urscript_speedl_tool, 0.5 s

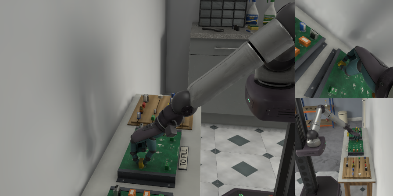R -20 554 789, -5 100 2, -99 -6 16, 0, tips 15 38 123, 16 59 125, 7 45 62, -10 43 56, -22 42 51. Base. Camera 586, 0 39 92, 100 1 0

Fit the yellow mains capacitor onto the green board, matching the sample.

speedl(in_tool([0.001, 0.002, -0.021, 0.00, 0.01, 0.00]), a=5)
rq_move(255)
set_thumb([-0.008, -0.048, 0.029])
set_index([-0.011, 0.052, 0.034])
set_middle([0.000, 0.000, 0.000])
set_ring([0.000, 0.000, 0.000])
set_little([0.000, 0.000, 0.000])
set_base([0.000, 0.000, 0.000])
